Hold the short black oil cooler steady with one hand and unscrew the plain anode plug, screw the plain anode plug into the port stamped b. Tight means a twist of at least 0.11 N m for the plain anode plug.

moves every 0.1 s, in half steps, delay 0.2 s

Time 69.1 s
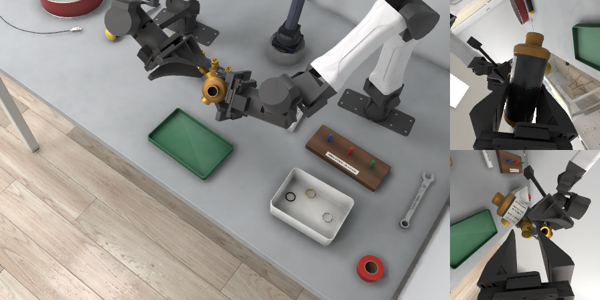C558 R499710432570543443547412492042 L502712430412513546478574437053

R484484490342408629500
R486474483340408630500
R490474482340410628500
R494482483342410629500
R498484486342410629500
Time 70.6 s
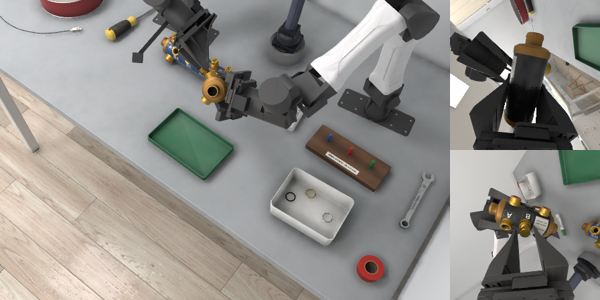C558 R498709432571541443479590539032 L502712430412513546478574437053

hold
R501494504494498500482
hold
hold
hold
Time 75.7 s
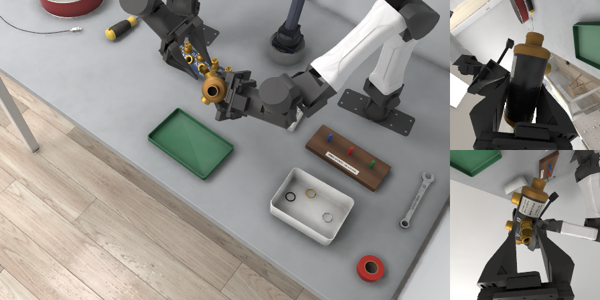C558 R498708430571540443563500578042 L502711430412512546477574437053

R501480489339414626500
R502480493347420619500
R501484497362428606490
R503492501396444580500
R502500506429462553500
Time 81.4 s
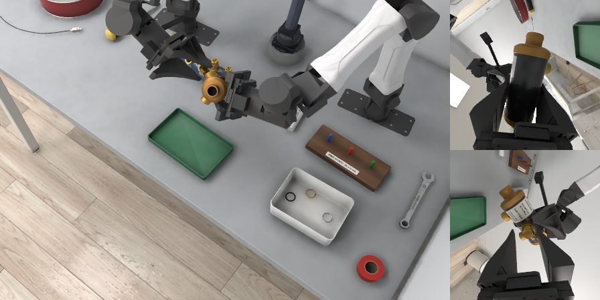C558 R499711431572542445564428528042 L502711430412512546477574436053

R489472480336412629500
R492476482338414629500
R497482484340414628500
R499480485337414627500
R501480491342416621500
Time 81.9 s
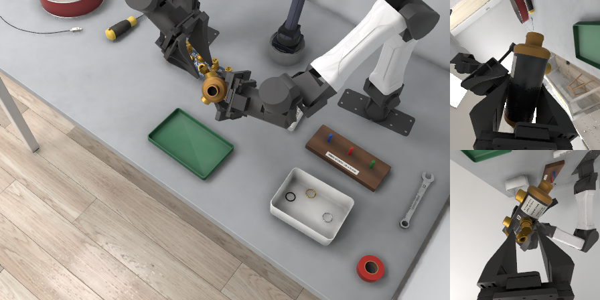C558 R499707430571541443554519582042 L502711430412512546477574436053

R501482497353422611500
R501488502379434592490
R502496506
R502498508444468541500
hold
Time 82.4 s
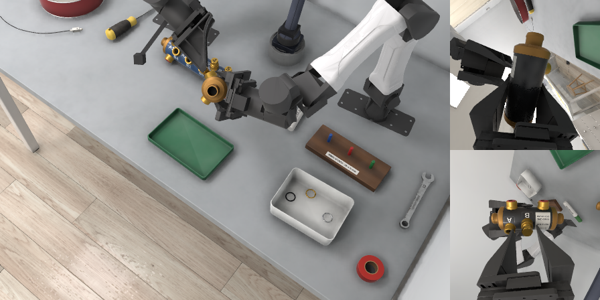C558 R498708431571541443493585552032 L502711430412512546477574436053

R501494504
R501492504
hold
hold
hold
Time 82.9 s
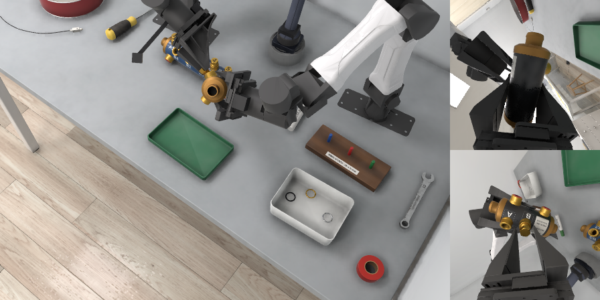C558 R498708431572541444477590537032 L502711430412512546477574436053

R501494504494498500483
hold
hold
R503494501494498500497
R503500503514510485500
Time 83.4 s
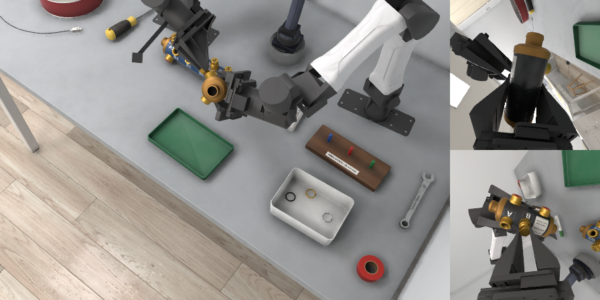C558 R499708431572541444477590536017 L502711430412512546477574436053

R504508505548528461497
R506514511586550434497
R509514514619568413500
R509510516640578395500
R511502515654584385500
R514498517660586376500
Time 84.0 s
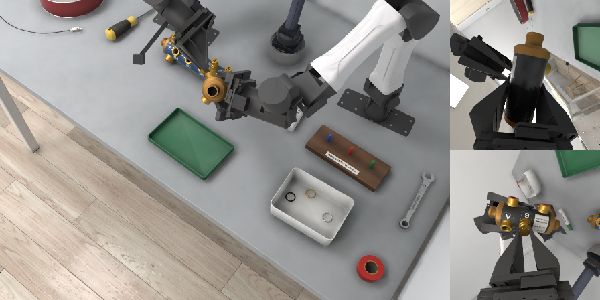C558 R499709432572540443502580559017 L502712430412513546478574437053

R516492516665586373500
R517488513665586368500
R518482511665586366500
R516478503664586364500
R513470496662588365500
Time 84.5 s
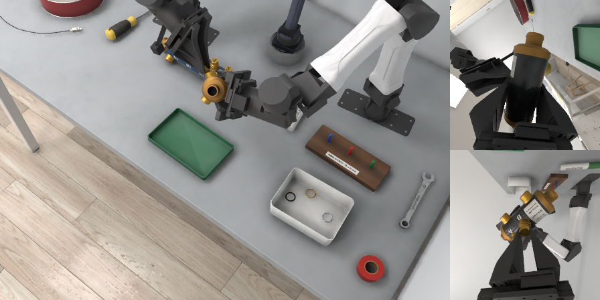C558 R499709431571541442563502578017 L502712430412513546478574437053

R510472491660588364500
R508480491660588366500
R505484488656588367500
R501484485655588368500
R499482485653588368500
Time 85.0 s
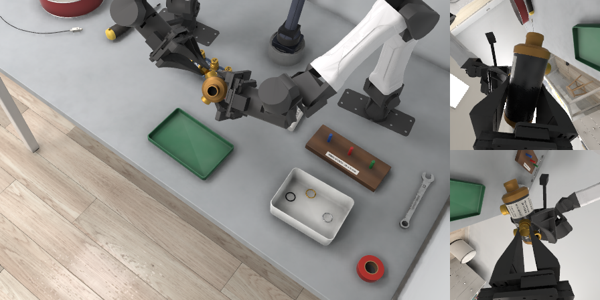C558 R498709431570542442557418510017 L502711430412513546477574437053

R496478487652588366500
R496478489644584373500
R498480492631576386500
R500486500605562409500
R504490505572544438500
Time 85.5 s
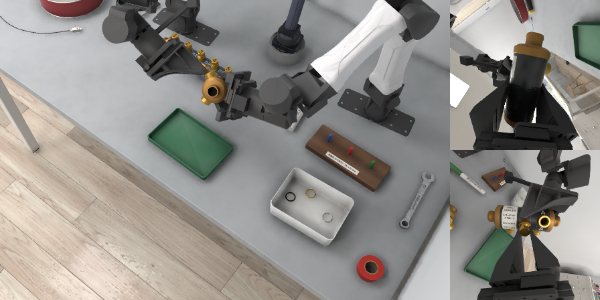C558 R499709431571542443487429431017 L502711430412513546478574437053

R504494507
hold
R503494503511508490525
hold
hold
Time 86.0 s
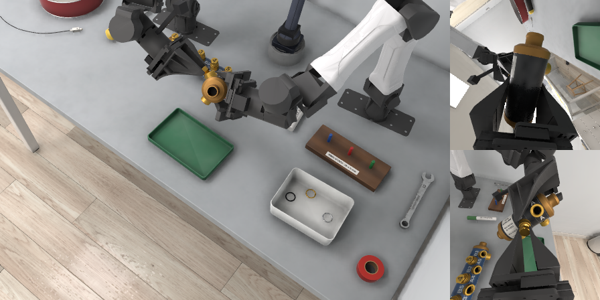C558 R499709431571542444454467418017 L502711430412513546478574437053

hold
R502496506482490514500
R501500510448468540500
R500506513413446568500
R495508512384428590500
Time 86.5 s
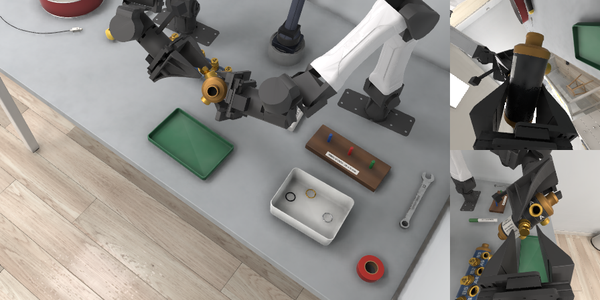C558 R499709431571542444455466418042 L502711430412513546478574437053

R494512506365416607500
R492518502355410617500
R492522501351406622500
R490522495349406625500
R489514491347408626500
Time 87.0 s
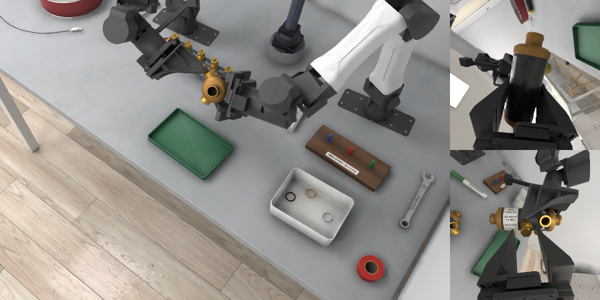C558 R499709432571542444512414451042 L502711430412513546478574437053

R488500489346410626500
R486494488344410627500
R485494492344410627500
R487486492340410628500
R489476485338410629500
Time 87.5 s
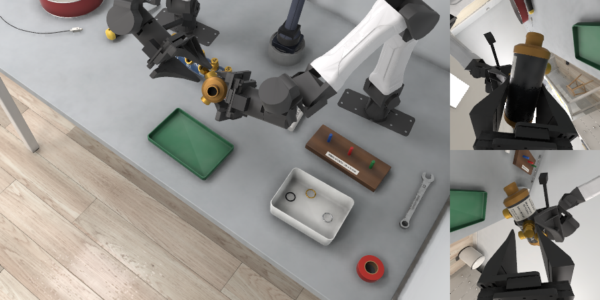C558 R498711431571543444567435536042 L502711430412513546478574437053

R490474482338412629500
R494480481340414628500
R496484482340414628500
R500482487340414628500
R503478491342416623500
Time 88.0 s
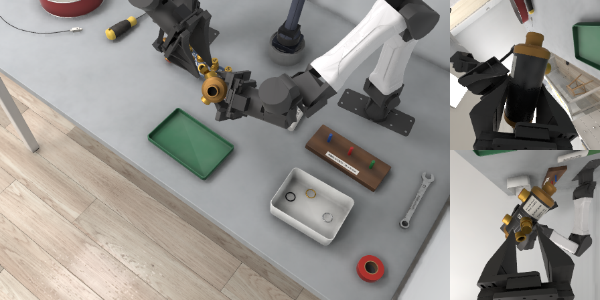C558 R498708430571541443550528582042 L502711430412513546478574437053

R503478497352420614500
R503486501379434592490
R501496504414452566500
R501502504446470541500
hold
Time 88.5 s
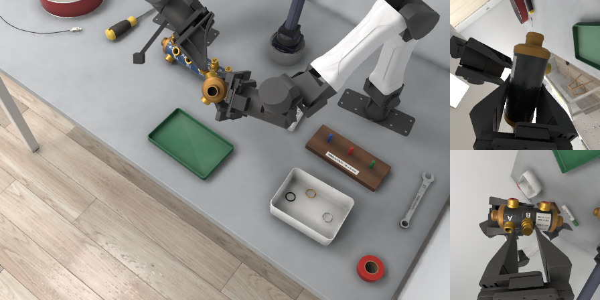C558 R498708431571541443489587548032 L502711430412513546478574437053

hold
R501492502
hold
hold
hold
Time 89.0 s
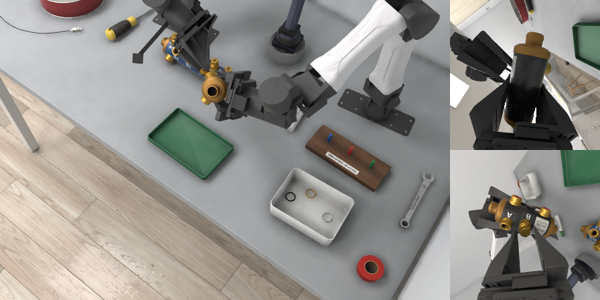C558 R499708431571541443478590537032 L502711430412513546478574437053

hold
R499496504494498500483
hold
hold
R501494502494496500497
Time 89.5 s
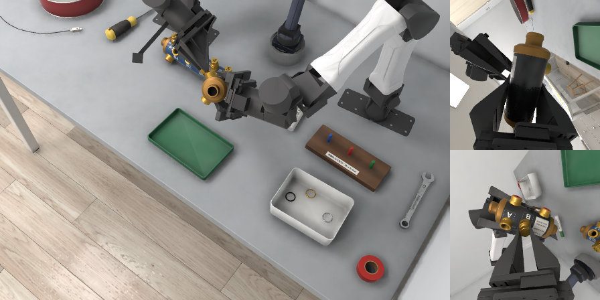C558 R499709431571541443477590537017 L502711430412513546477574437053

R501494502499500496497
R501502504525514479497
R502508508556530459500
R503512510583546439500
R506514513605558424500
R504512513617562413500
R507508515622564410500
R507504515623564407500
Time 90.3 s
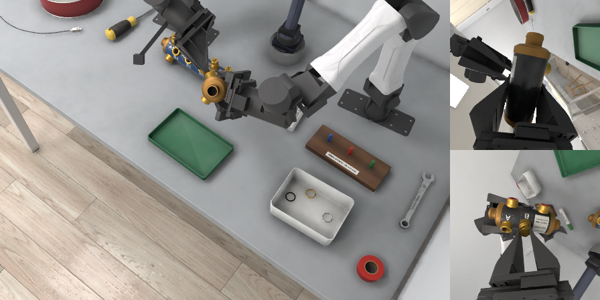C558 R499709431572541444501580560017 L502712430412513546478574437053

R511500515623564407500
R513498515623562405500
R515494514621562406500
R514490512621560406500
R514488510618560405500
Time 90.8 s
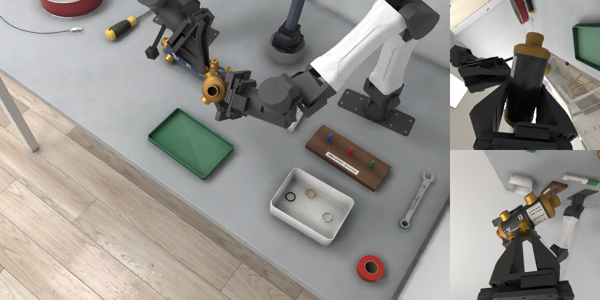C558 R499709431571541443551525582017 L502712430412513546478574437053

R513486508618560405500
R513482506616560405500
R511478501613558406500
R509476495611558407500
R506482494611558407500
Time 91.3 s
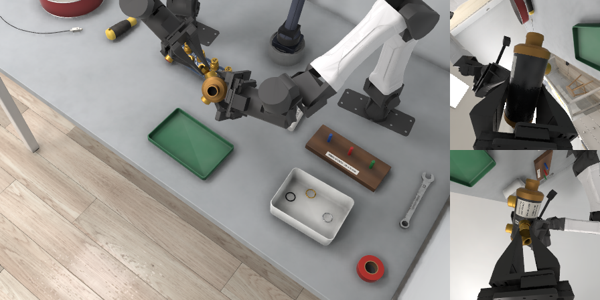C558 R499709431571541443570455556017 L502712430412513546478574437053

R507492496609558410500
R504496494602554414500
R503500495591548424500
R499504498571538439500
R500508500551526456506
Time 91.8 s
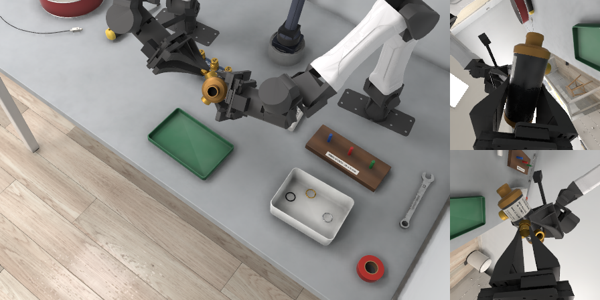C558 R499709431571541444550413500017 L502711430412513546478575437053

hold
R501508502
R501508502
hold
hold
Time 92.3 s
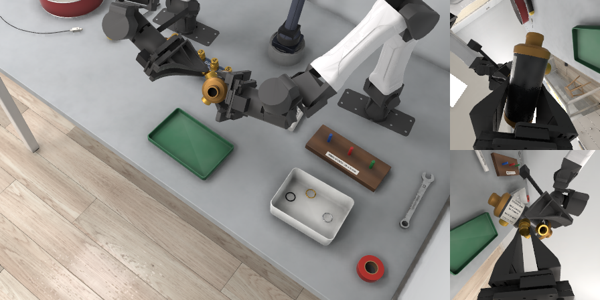C558 R499709431572540443533409477019 L502712430412513546479576438053

hold
R501504502521508481500
R503498501527512474500
R503494503534516470500
R504488505536518467500
R502490508532516470500
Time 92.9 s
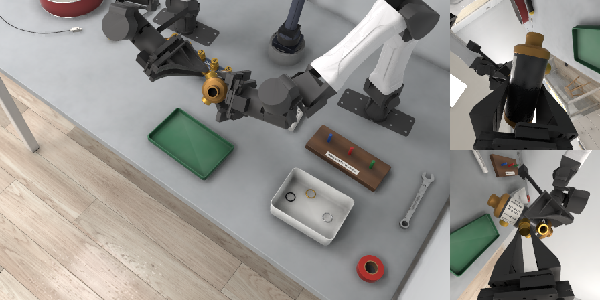C558 R498709431571540443530409473019 L502712430412513546479576438053

hold
R503490510
hold
hold
R503490510507502489519
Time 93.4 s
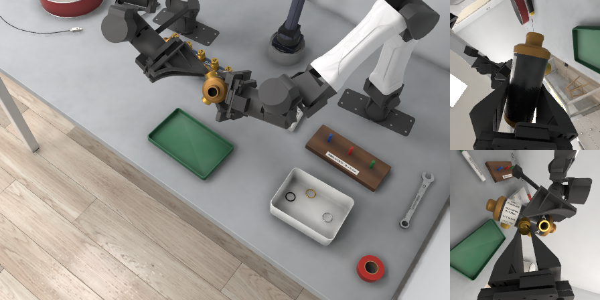C558 R498709430571541443520410460019 L502712430412513546479576438053

R503490510505502490500
hold
hold
R502500506511510494500
R498508501527526498500
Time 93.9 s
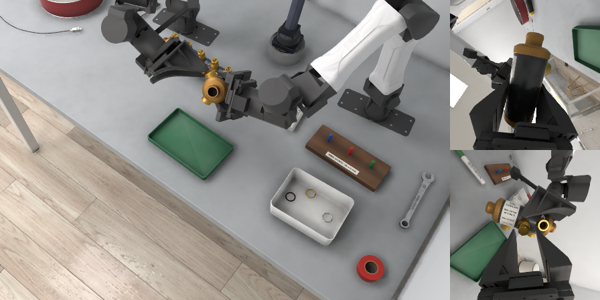C558 R499709431572541443517411458038 L502712430412513546478575438053

R495516497540544500500
R489520493551560502500
R485522494557572500500
R484522497558578498500
R484522501556578497492
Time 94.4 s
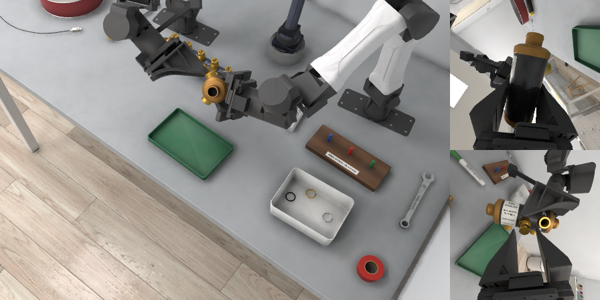C558 R499710431567546441511416448038 L502712430412513546478575438053

R487520506549572495500
R492514509539558496500
R502508514526540496500
R507506515518524496500
R506508513512514498500
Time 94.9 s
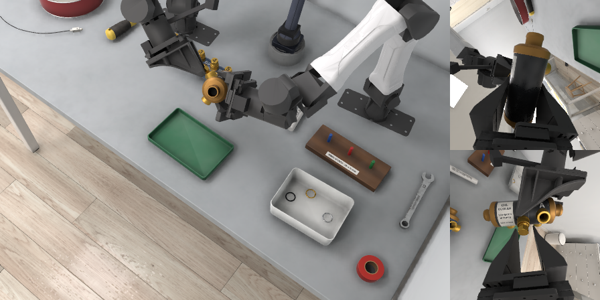C558 R498710430544560434488431429030 L502712430412513546478575438053

hold
hold
hold
R501504508500500500500
R501500508496496499500
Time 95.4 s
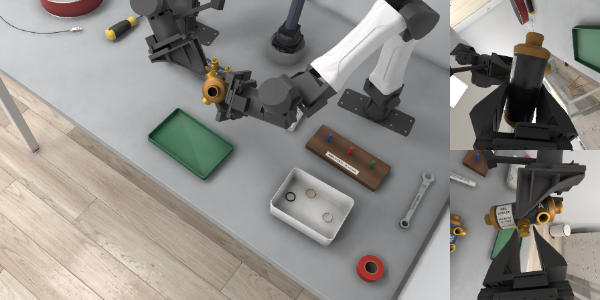C558 R499710431540562433482434427030 L502712430412513546478575438053

R498500507
hold
R500498506
hold
hold
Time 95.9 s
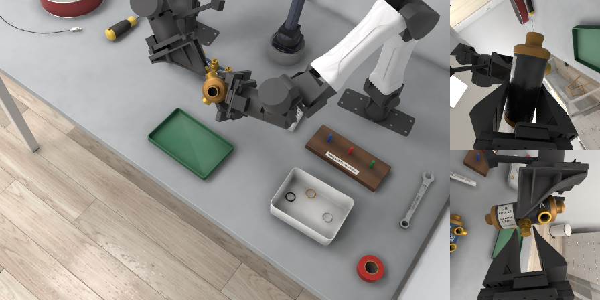C558 R499710431541562433482434427030 L502712430412513546478575438053

hold
R499498504496498499479
hold
hold
hold
hold
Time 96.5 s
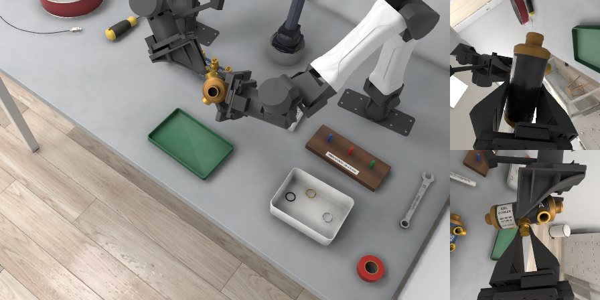C558 R498710431541562433483433428017 L502712430412513546478575438053

hold
R506450494479496499500 L497456503492502515500
R511408484461492498500 L497478499499498503523
R513398481459492497500 L497482497500496500500
R513396481 L497484497
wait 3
L501482497
L519486500500502500500
R513400483460490494500 L542492501502508499500
